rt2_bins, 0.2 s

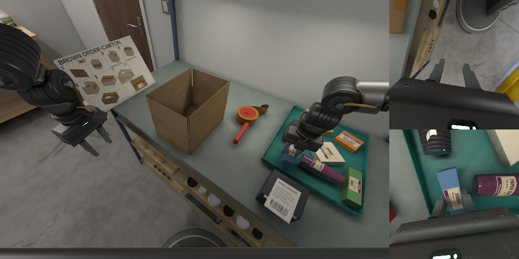R 458 -393 897, 0 -1 -100, -50 -87 0, 34. L 398 296 1032, -5 -9 -99, -91 42 1, 44. Base. Head 0 49. Camera 128 -1 1427, 65 0 -76, 0 -100 0

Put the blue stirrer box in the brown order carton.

0 128 128 151 128 128 128 198 128 128 128 128 128 128 153 128 128 128 128 128
